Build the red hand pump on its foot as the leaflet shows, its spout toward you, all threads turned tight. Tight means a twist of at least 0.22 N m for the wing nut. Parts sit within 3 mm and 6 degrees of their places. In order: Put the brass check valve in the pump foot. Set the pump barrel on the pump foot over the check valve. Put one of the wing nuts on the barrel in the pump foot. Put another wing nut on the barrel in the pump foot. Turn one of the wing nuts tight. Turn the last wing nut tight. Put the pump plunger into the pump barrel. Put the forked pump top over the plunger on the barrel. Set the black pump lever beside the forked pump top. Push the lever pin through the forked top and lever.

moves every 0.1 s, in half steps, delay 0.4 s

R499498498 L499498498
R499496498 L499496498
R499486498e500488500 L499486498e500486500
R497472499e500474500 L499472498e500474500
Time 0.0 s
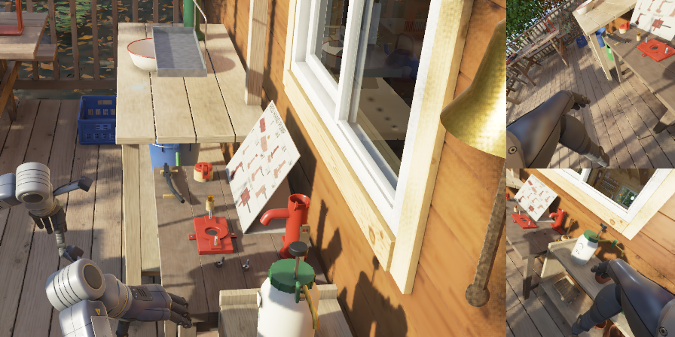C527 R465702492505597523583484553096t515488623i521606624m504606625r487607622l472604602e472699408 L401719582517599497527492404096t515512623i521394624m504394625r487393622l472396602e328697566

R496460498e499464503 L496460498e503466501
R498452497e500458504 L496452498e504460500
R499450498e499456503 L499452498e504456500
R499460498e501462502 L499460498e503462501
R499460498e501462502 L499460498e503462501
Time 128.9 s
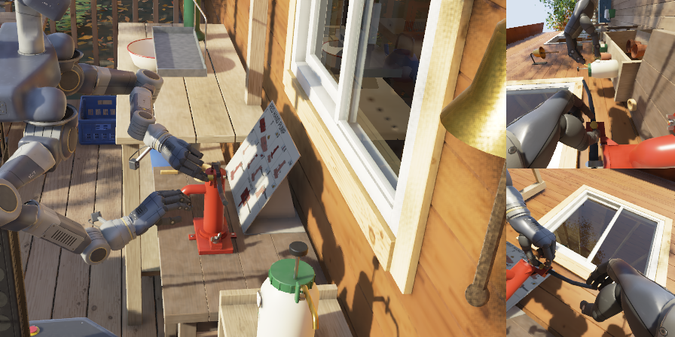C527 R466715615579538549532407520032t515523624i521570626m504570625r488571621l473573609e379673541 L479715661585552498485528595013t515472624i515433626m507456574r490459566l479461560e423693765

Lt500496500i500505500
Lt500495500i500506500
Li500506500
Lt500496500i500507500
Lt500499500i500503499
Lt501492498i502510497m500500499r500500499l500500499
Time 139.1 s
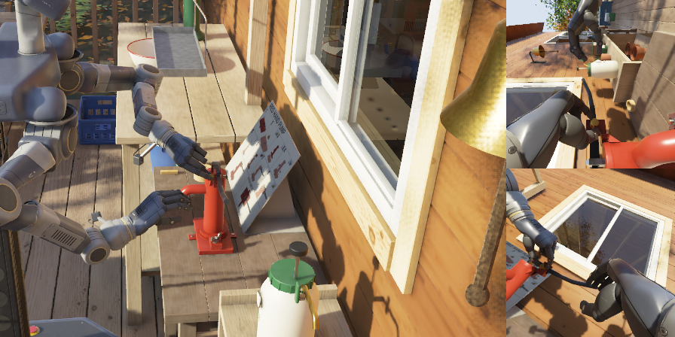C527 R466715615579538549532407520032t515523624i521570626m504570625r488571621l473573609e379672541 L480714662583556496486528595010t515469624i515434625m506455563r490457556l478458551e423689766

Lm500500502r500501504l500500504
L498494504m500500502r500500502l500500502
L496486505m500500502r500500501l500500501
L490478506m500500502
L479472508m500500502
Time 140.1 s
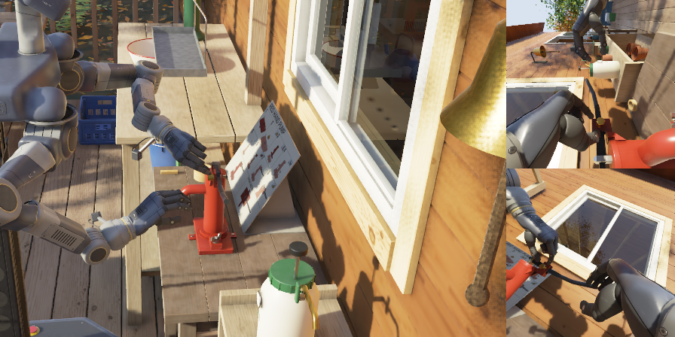C527 R466715615579538549532407520032t515523624i521570626m504570625r488571621l473573609e379672541 L478710663583555496486528595012t515472624i515434625m507457573r490460566l478461560e423685768

L453476568
L462480555
L473486539
L483490522
hold
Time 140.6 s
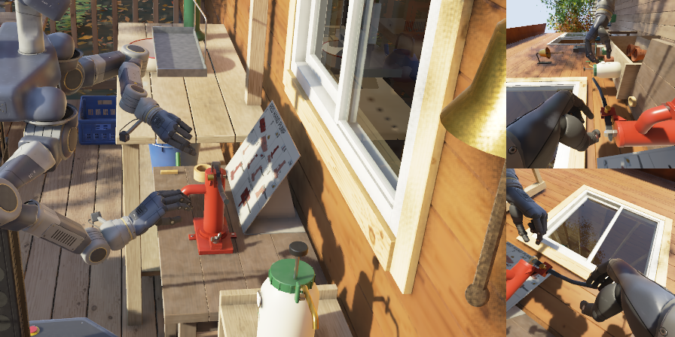C527 R466715615579538549532407520032t515523624i521570626m504570625r488571621l473573609e379672541 L467703678583555496486528595012t515472624i515434625m507457574r490460566l478461560e408677782

hold
hold
hold
hold
L498500501
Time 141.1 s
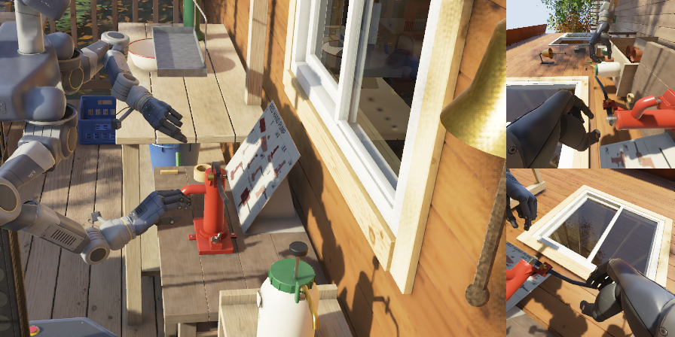C527 R466715615579538549532407520032t515523624i521570626m504570625r488571621l473573609e379672541 L461699687583555496486528595012t515472624i515434625m507457574r490460566l478461560e394670789

hold
hold
hold
hold
hold
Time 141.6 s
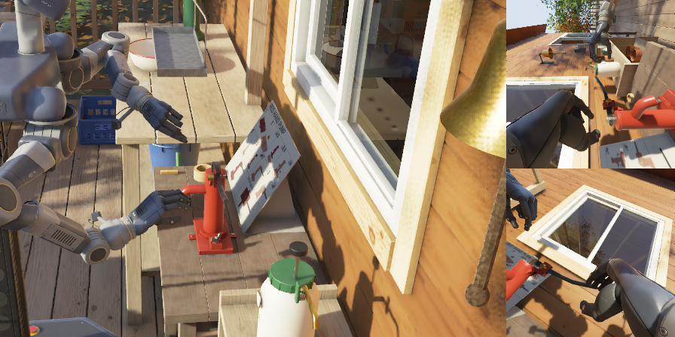C527 R466715615579538549532407520032t515523624i521570626m504570625r488571621l473573609e379672541 L461699687583555496486528595012t515472624i515434625m507457574r490460566l478461560e395670789

hold
hold
hold
hold
hold
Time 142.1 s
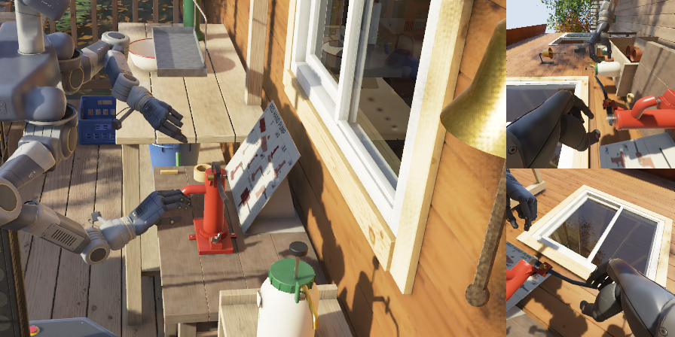C527 R466715615579538549532407520032t515523624i521570626m504570625r488571621l473573609e379672541 L461699687583555496486528595012t515472624i515434625m507457574r490460566l478461560e395670789

done
